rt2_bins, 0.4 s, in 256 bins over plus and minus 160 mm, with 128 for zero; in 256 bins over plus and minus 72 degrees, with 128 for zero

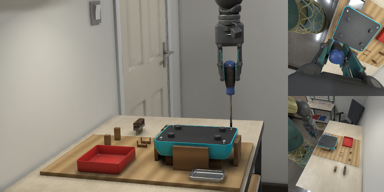R 499 -26 1110, -1 0 -100, 100 6 -1, 31. Base. Camera 394 1362 1339, 25 -95 -20, -97 -25 -4

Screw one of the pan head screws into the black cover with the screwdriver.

0 128 128 133 129 128 127 255 128 128 128
